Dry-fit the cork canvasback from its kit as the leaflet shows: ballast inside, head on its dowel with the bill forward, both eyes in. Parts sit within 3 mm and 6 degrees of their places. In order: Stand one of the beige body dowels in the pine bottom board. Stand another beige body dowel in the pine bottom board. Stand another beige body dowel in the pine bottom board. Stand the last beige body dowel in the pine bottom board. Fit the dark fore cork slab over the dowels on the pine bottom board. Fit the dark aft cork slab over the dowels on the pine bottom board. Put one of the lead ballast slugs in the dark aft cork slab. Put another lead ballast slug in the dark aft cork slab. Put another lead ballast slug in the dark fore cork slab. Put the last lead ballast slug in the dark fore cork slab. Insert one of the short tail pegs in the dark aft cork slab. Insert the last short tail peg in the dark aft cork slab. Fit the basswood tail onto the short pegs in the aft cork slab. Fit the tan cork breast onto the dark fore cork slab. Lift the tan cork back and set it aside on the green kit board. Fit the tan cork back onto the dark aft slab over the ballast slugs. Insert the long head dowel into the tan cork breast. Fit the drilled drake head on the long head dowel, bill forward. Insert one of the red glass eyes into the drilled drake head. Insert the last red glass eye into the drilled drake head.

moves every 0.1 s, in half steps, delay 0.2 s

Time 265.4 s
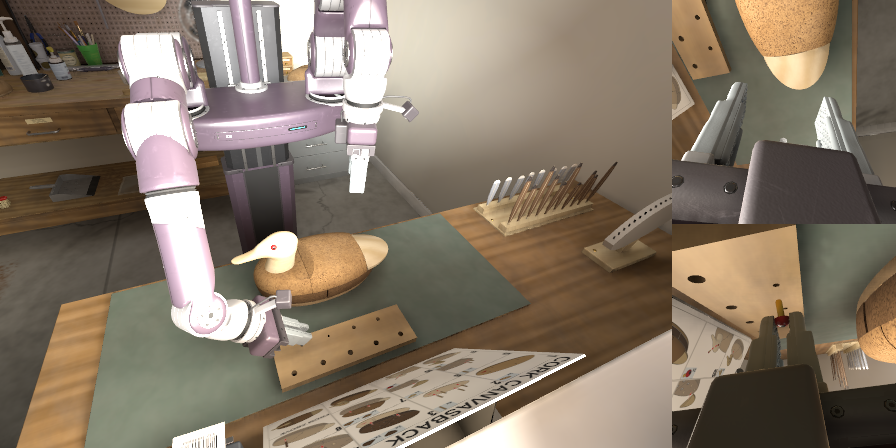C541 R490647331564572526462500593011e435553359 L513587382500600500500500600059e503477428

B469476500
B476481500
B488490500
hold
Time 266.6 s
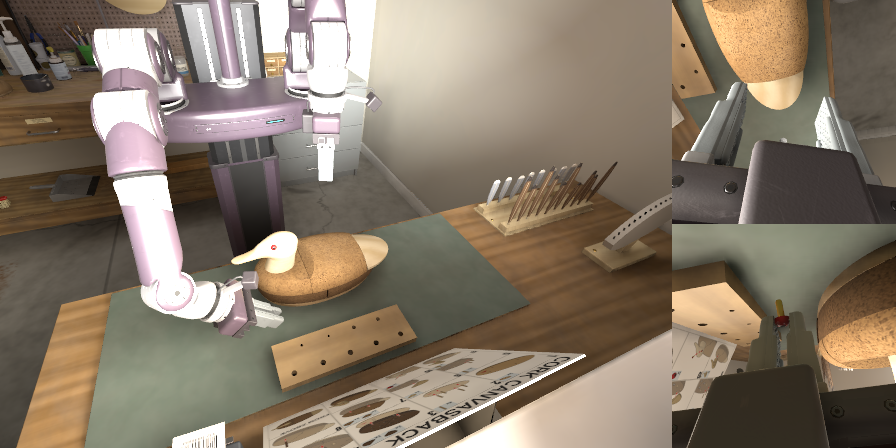C541 R475646339565572526462500593011e421553366 L498587391500600500500500600059e489477435

hold
R511478512507506496500 L524498514500490500500
R526456522514514492500 L550498525500482500500
R540438528520520491500 L572498532500474500500
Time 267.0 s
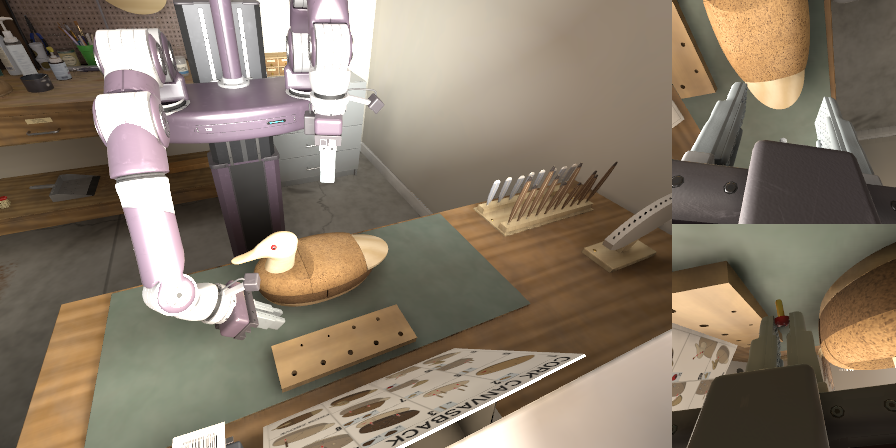C541 R477645339566571526464499593011e421552366 L501587391500600500498500600059e490477436

R546430530525524487500 L582498533500472500500
R548426526525526484500 L581498531499472498500
R548422522524526485500 L573498529499474498500
R544424519522526486500 L556498524501478497500
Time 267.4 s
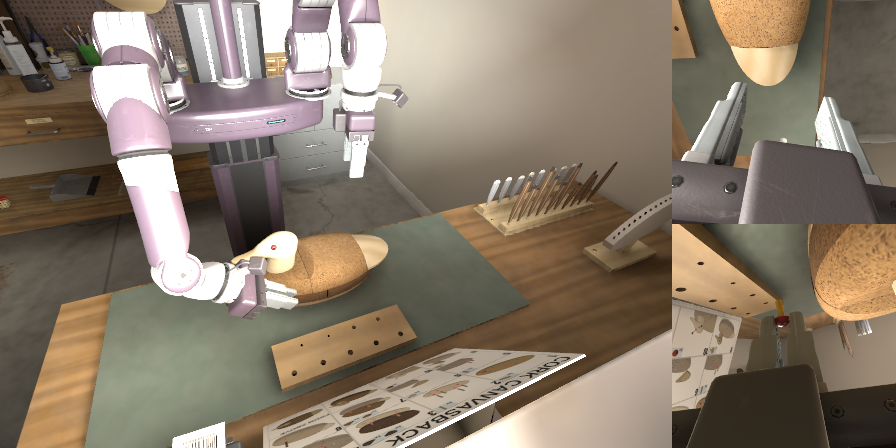C541 R486632345576561524480486597011e424541369 L517587397499600500479500598059e498477439

R544430517522526486500 L540498519501484497500
R539444513522526486500 L522498511
R536456508522528486500 L507498505500496500500
R535464506522528486500
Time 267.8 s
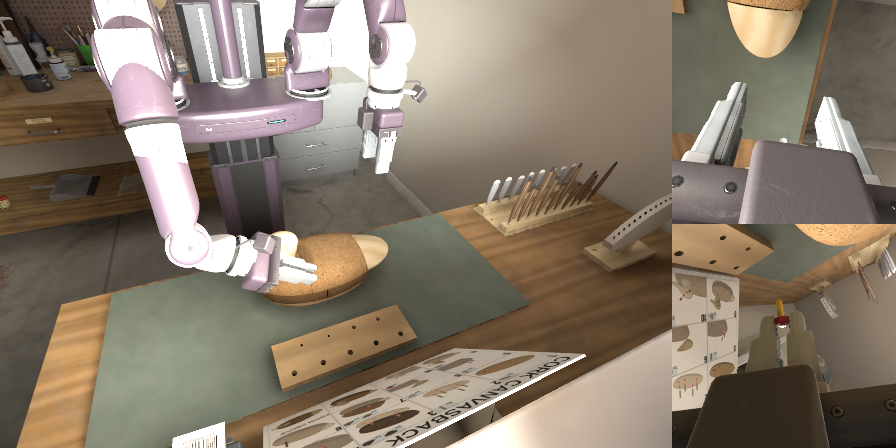C541 R495617348585550517497471596011e427532372 L526587401500600500467500595059e502477440

R534466504522528486500
R531470503520530487500
R529472503521530489500 L498498501
R528474501521530489500
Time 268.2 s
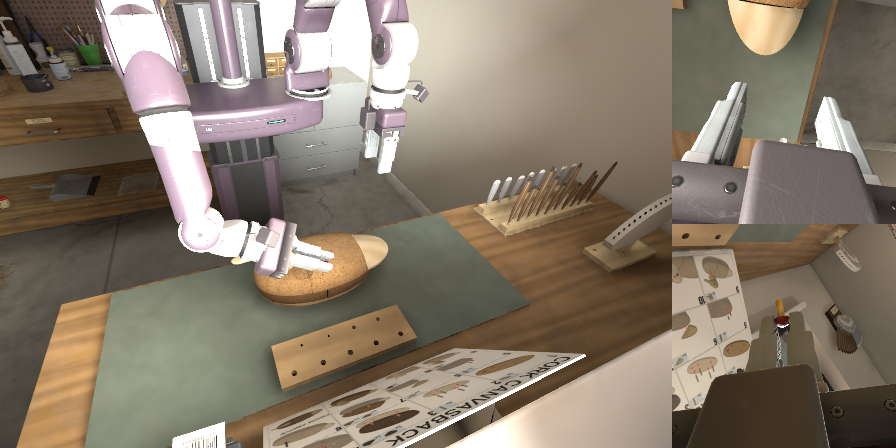C541 R503610349592539505514455588011e431529376 L526587401500600500467500594059e502477440

R526474497520532487500
R522476495518532488500
R519478494519532490500
R515480494519532490500
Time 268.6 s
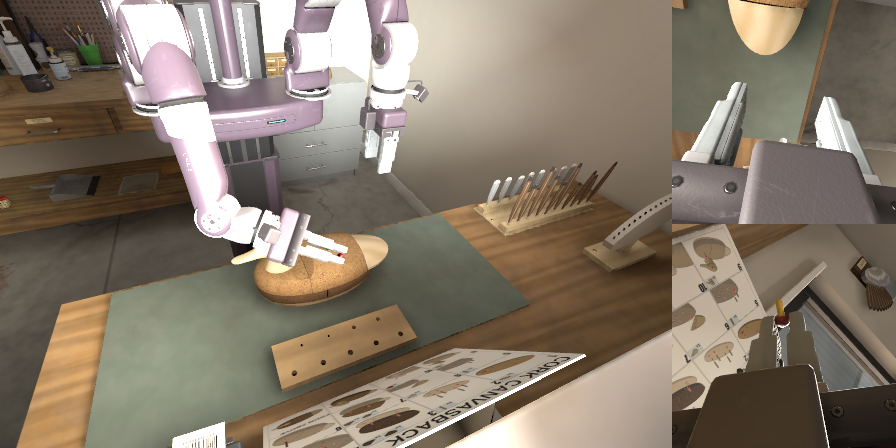C541 R509605348594531489528441575011e435526380 L526587401500600500467500594059e502477440

R512482493518532488500
R511484494517532489500
R508486493517534489500
R502486492515534490500
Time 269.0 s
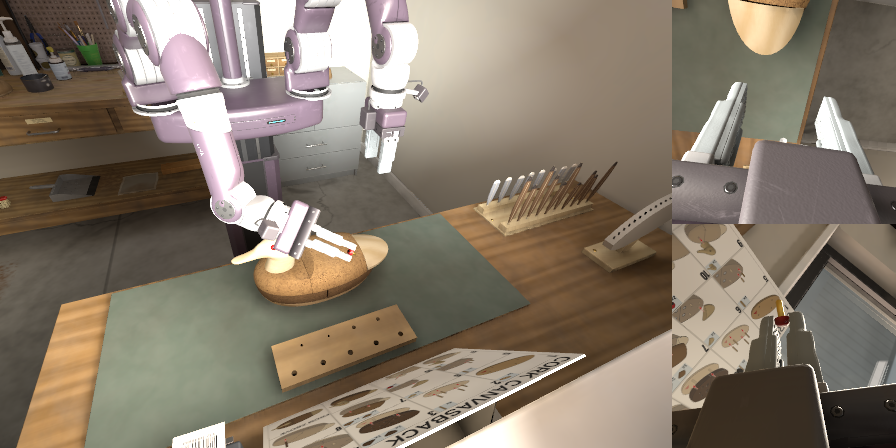C541 R512602346592527472539428558011e439524385 L526587401500600500467500594059e502477440

R499488494515534490500
R497488495515536490500
R493490495515536490500
R487494498513536491500
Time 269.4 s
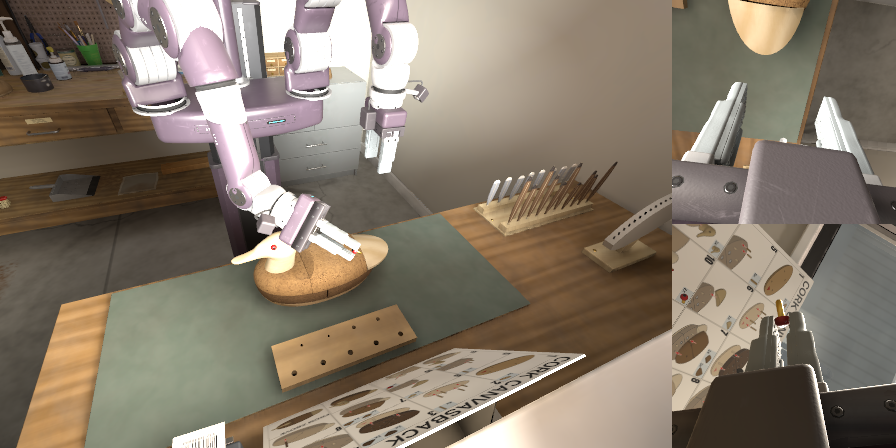C541 R513600344584524452545419538011e443522391 L526587401500600500467500594059e502477440

R486494499512536489500
R484496500510536490500
R481498503509534491500
R478500505509534491500
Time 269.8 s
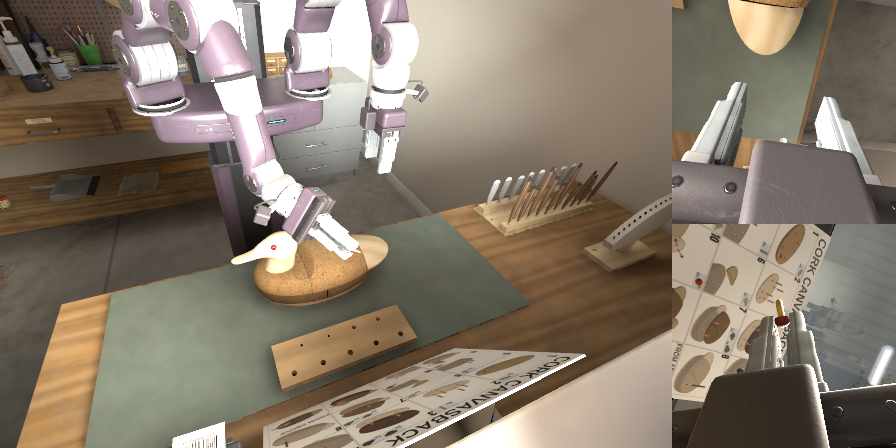C541 R510599344571524434546413518011e447521398 L526587401500600500467500594059e502477440

R474500507509536488500
R472500511509536488500
R469500514508536489500
R468500517506536490500
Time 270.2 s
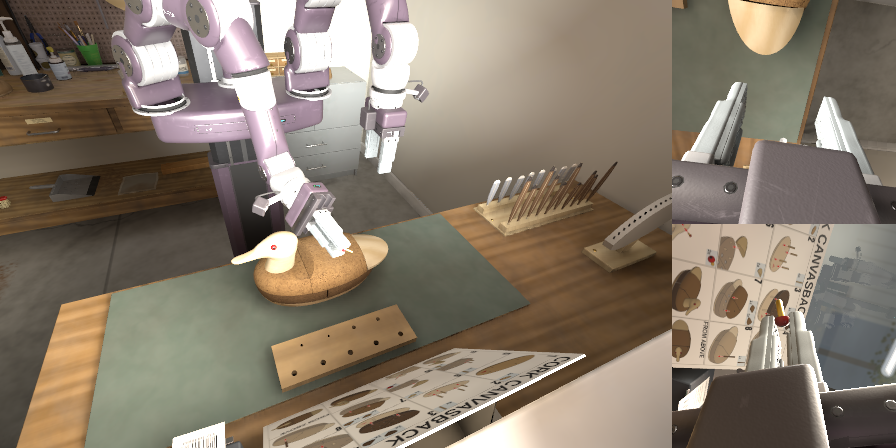C541 R505599345554525420541409500011e452521404 L526587401500600500467500594059e502477440

R468502520505538488500
R465502524505538488500
R462502527505536488500
R460504531505536488500
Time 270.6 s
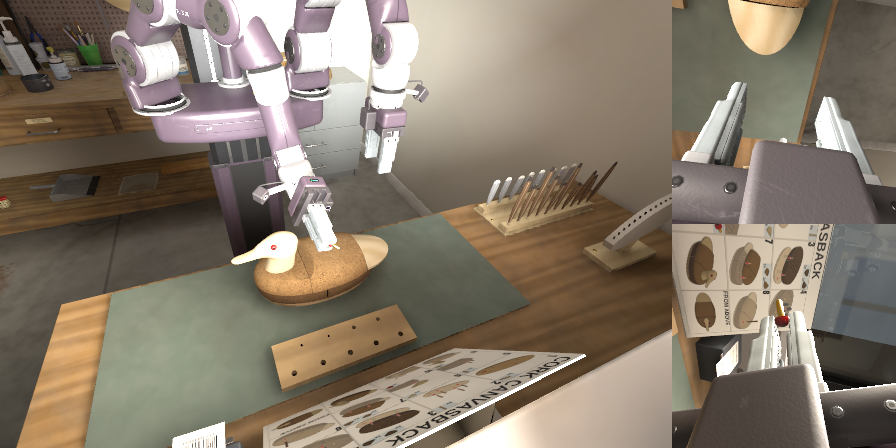C541 R498600349533525409532406486011e456521412 L526587401500600500467500594059e502477440

R459508534505538488500
R459510538505538488500
R459512543505538488500
R460514547505538488500
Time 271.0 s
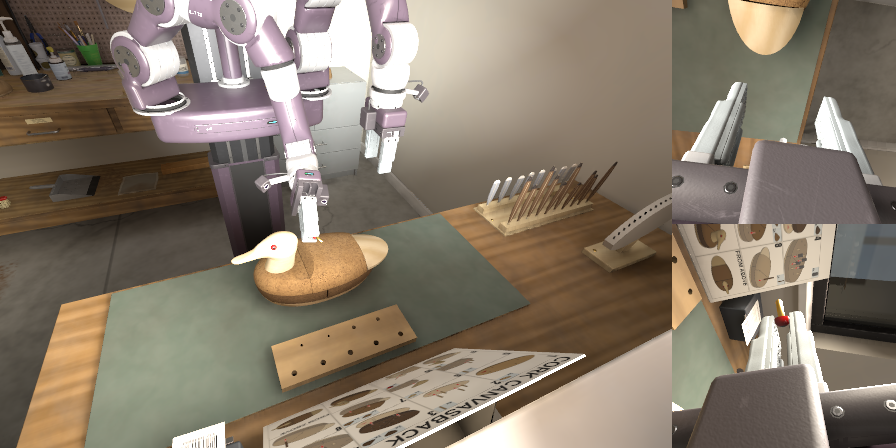C541 R490602356511527404518405476011e459522419 L526587401500600500467500594059e502477440

R460518551503536489500
R461520553503536489500
R461522558505538488500
R462528559505538488500
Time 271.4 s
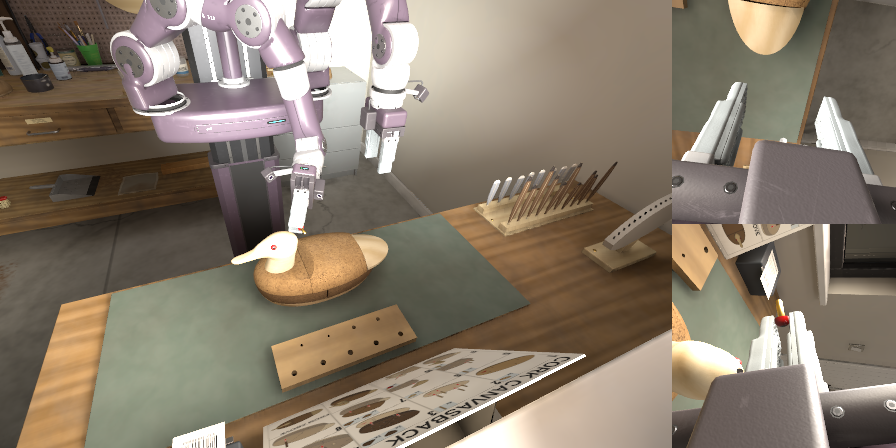C541 R481606367487530405503405470011e463525426 L526587401500600500467500594059e502477440

R463534558503534489500
R471536552502528492500
R477532542504522495500
R487520523504512498500
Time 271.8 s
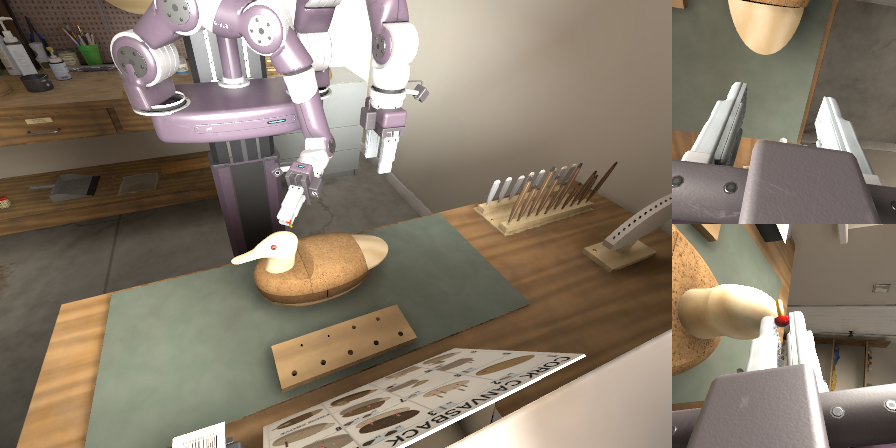C541 R474613379467533412488406469011e465530433 L526587401500600500467500594059e502477440

R495506507502504499500
hold
hold
hold
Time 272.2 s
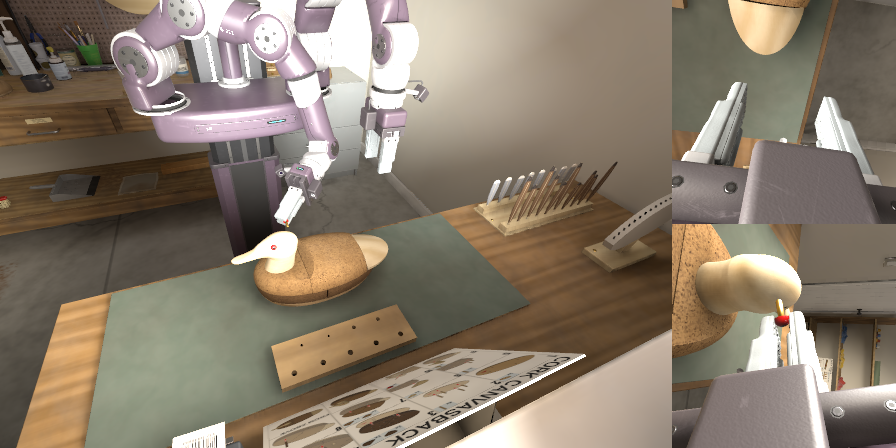C541 R472615382462535414486406468011e466532434 L526587401500600500467500594059e502477440

hold
R497498499 L496498500
R495498498
L496498500
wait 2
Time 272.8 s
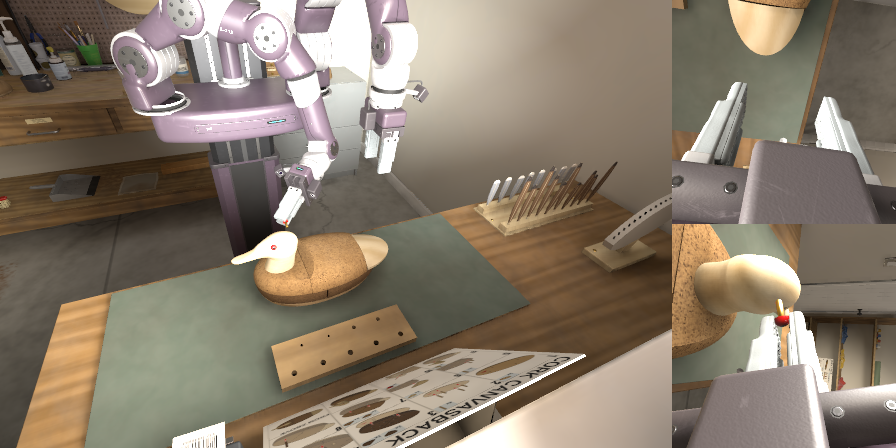C541 R472615381462535414486406468011e466532433 L526587401500600500467500594059e502477440

hold
R478506494499500498500
R458512486496502497500
R454512486
R465508490
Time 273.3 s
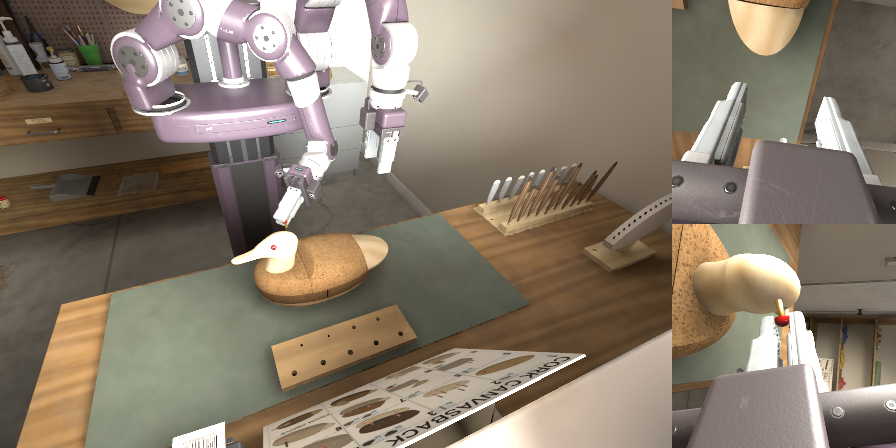C541 R470616380463535414485406468011e465532432 L526587401500600500467500594059e502477440

R477504492
R487502493
R494502494
R498502492
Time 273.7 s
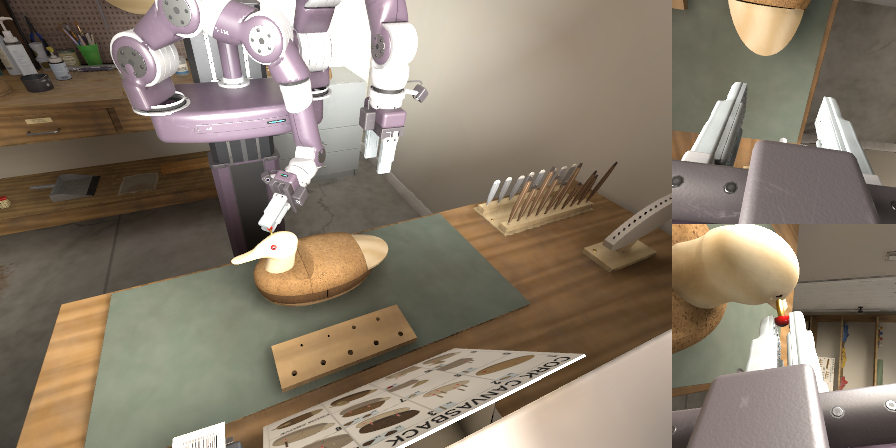C541 R463618378462534414485406469011e465533430 L526587401500600500467500594059e502477440

R501500490
R502500492
R500500496
hold
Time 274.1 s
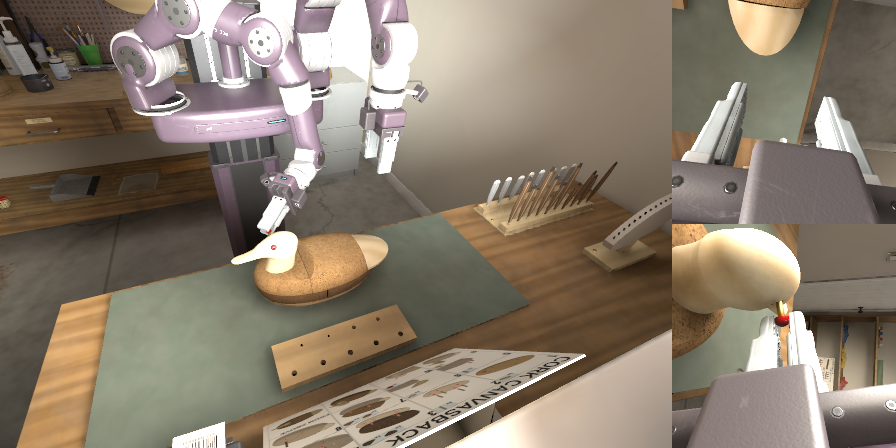C541 R464619376462534414485406469011e465533429 L526587401500600500467500594059e502477440

hold
R500498500
R501500497500500500510
R498500496500500500506
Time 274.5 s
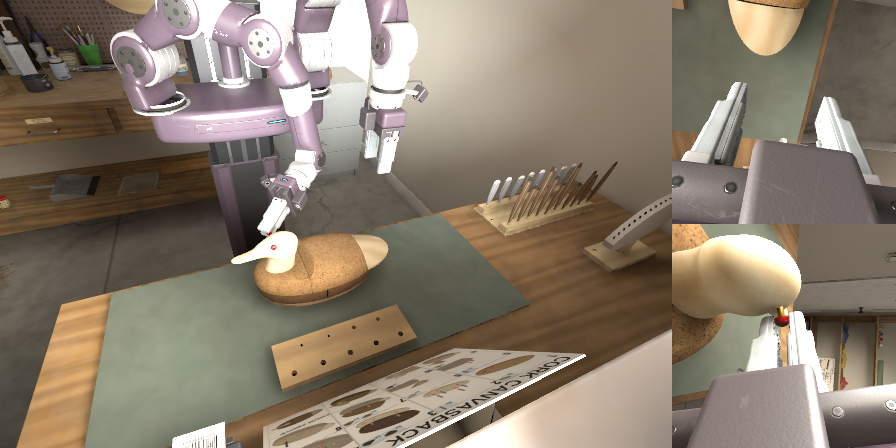C541 R464619375462534414485406469011e465534428 L526587401500600500467500594059e502477440

hold
hold
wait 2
R495496507
R493494513
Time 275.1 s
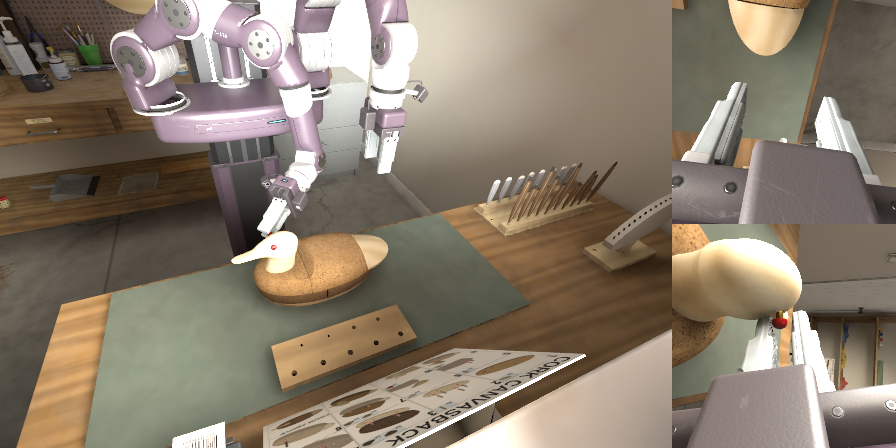C541 R464619375462534414485406469017e465534428 L526587401500600500467500594059e502477440

R492494515
R492496515
hold
hold
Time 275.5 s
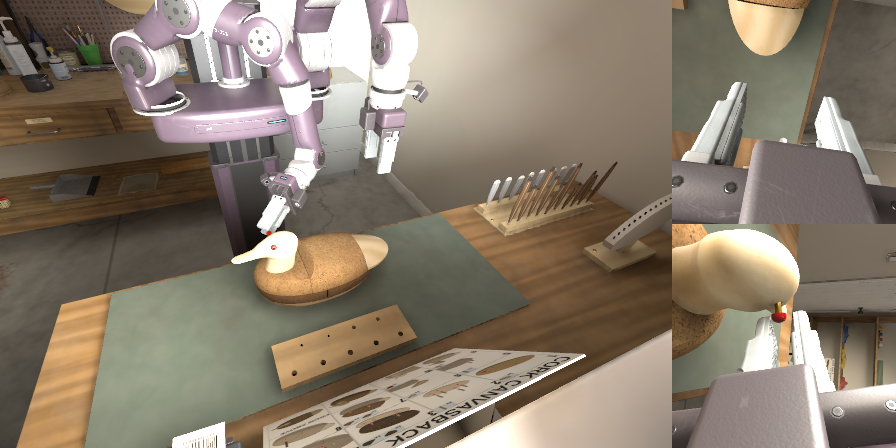C541 R463618377462534414485406469017e465533430 L526587401500600500467500594059e502477440

R498498501500500500483
hold
R496498502
hold
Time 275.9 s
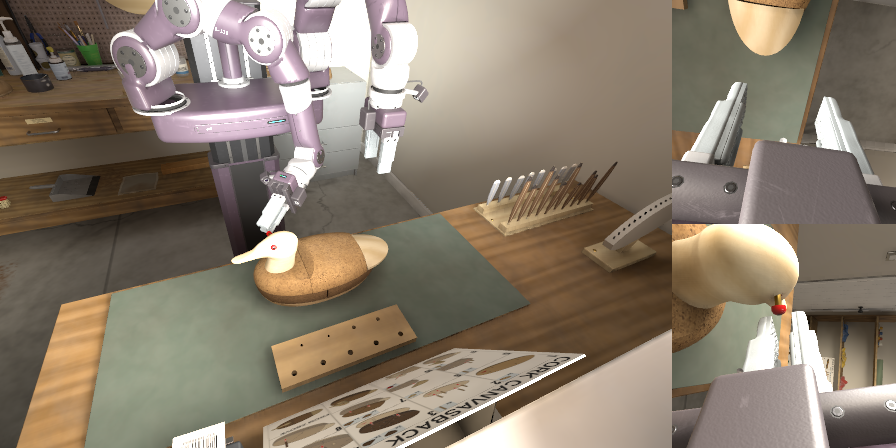C541 R463618378462534414485406469000e465533430 L526587401500600500467500594059e502477440

hold
R499500498
R500500496
R501500493
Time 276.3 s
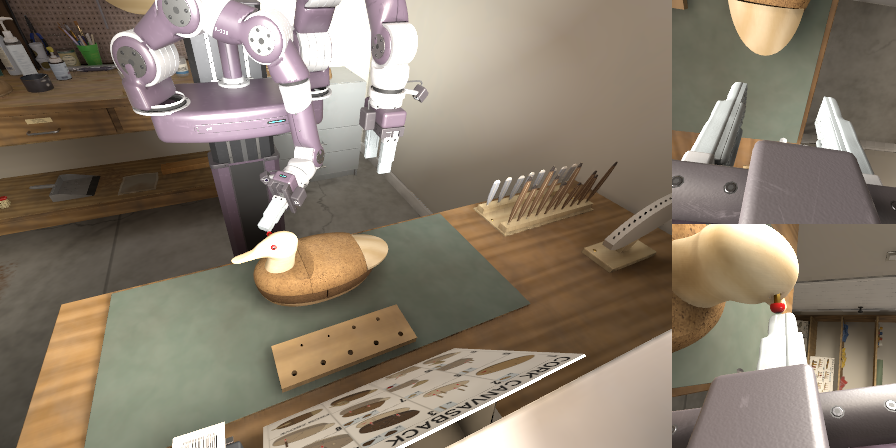C541 R463618378462534414485406469000e465533430 L526587401500600500467500594059e502477440

R501500493
R501500493
R500500496
R499500498
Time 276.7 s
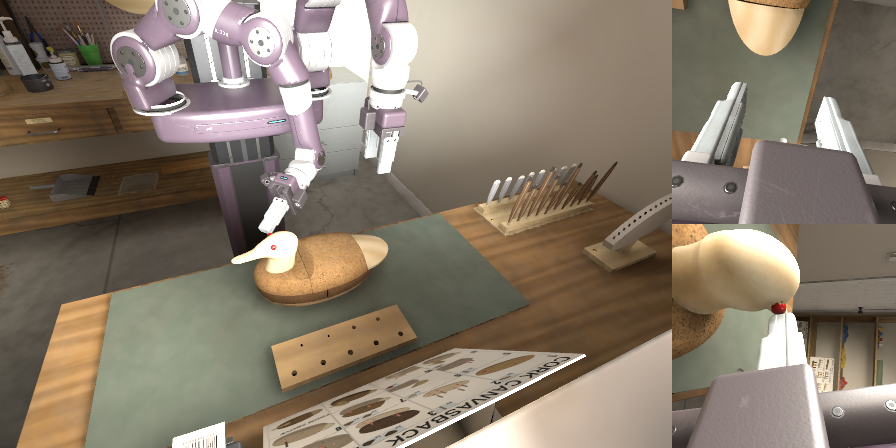C541 R464618376462534414485406469000e465533429 L526587401500600500467500594059e502477440

hold
R493496508
R490494515
R493496513
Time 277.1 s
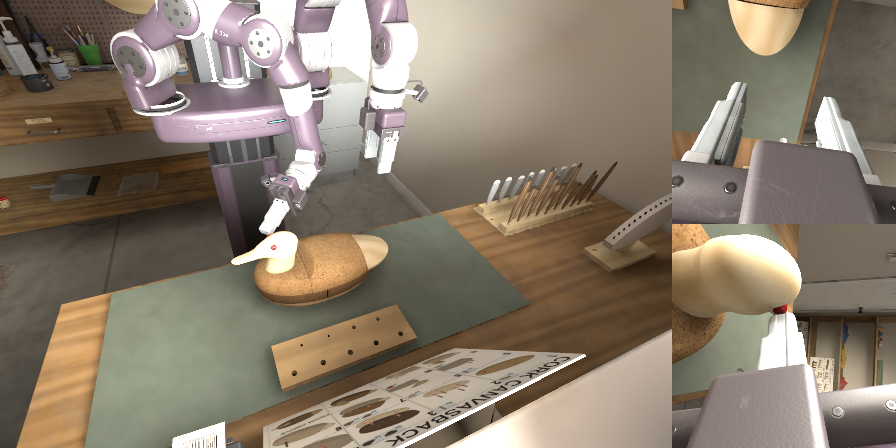C541 R464618376462534414485406469000e465533429 L526587401500600500467500594059e502477440

hold
hold
hold
R496480502
R496462505
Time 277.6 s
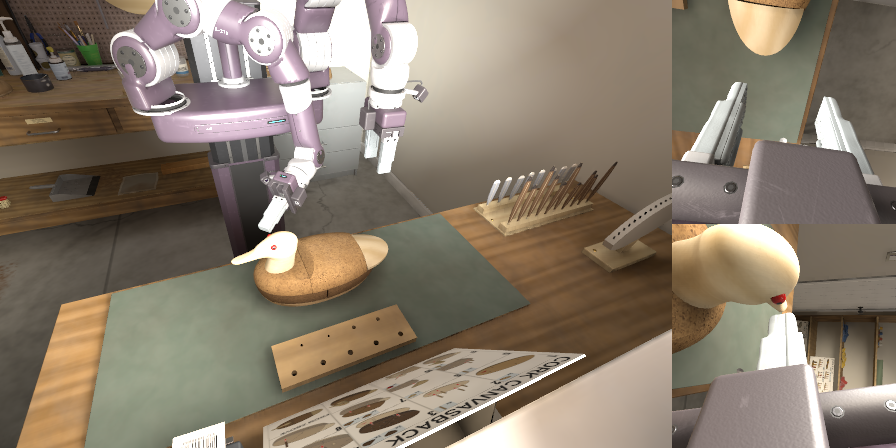C541 R463618378462534414485406469000e465533430 L526587401500600500467500594059e502477440

R492454518
R488456532499500498540
R486464537497500499540
R486476537498500501540
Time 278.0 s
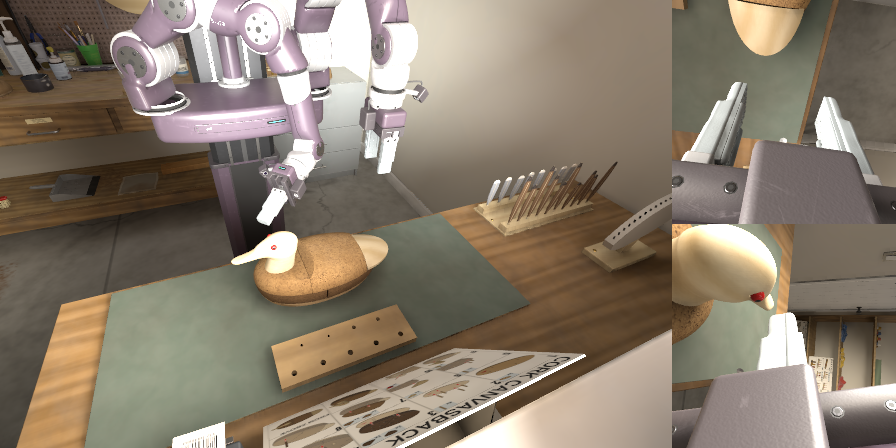C541 R463611380463535414485406469000e463524433 L526587401500600500467500594059e502477440

R490488524501502502540
R496496509500502500540
R498500501500502500519
R497500499500500500500
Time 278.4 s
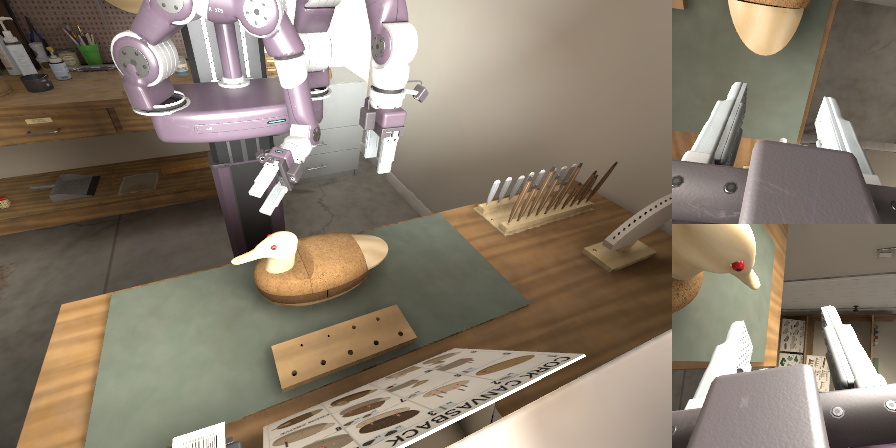C541 R461607386463534414485406469086e462521437 L526587401500600500467500594059e502477440

hold
hold
hold
hold
